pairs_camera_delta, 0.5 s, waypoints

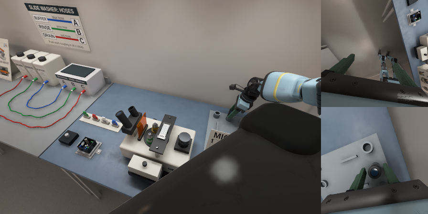R 393 33 819, -23 61 76, 46 -61 64, 49. L -445 169 182, 0 72 70, 85 -37 38, 110. Base. Head -32 44. Camera 653, 0 -72 -69

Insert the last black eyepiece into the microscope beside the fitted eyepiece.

R: position x=+0 y=-3 z=-3 rotation rx=-0.1 ry=-0.1 rz=+0.0 grip=-49 | L: position x=+0 y=+0 z=+0 | base forward=+0 left=+0 turn_left=+0.0 | head pan=-0.1 tilt=+0.1
